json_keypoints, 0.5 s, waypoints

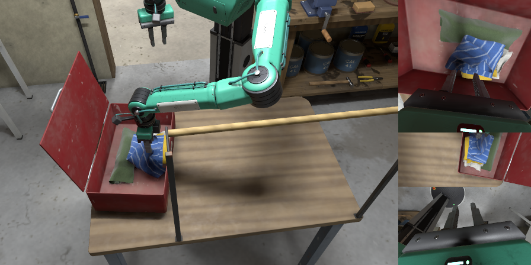R 353 -20 364, 1 -1 -100, 81 -58 1, 30. L 585 110 120, 0 0 -100, -82 -57 0, 41. Base. Camera 1088 704 1091, -51 -38 -77, -60 80 0
{"right": {"points": [351.3, -19.3, 484.2, 332.3, -5.7, 363.8, 373.1, -34.7, 364.5]}, "left": {"points": [585.0, 109.6, 239.7, 560.2, 92.7, 119.6, 610.8, 127.5, 119.9]}, "base": [0.0, 0.0, 0.000]}

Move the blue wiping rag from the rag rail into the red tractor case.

{"right": {"points": [351.2, -19.4, 484.3, 332.3, -5.9, 364.0, 373.0, -34.8, 364.7]}, "left": {"points": [592.7, 117.9, 240.1, 568.1, 101.0, 119.8, 618.7, 135.9, 120.3]}}
